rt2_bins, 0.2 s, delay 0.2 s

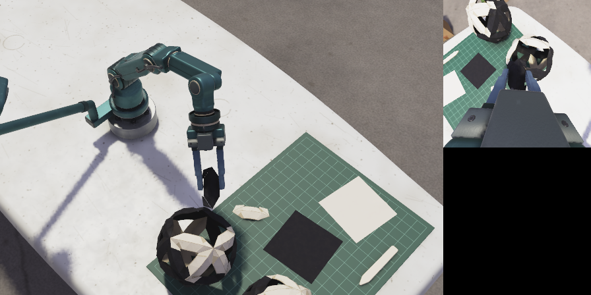R 443 -114 965, 43 -34 -84, -74 -67 -10, 38. Camera 917 -587 2027, -40 43 -81, 73 68 0

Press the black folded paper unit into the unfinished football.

0 125 111 123 117 110 83 135
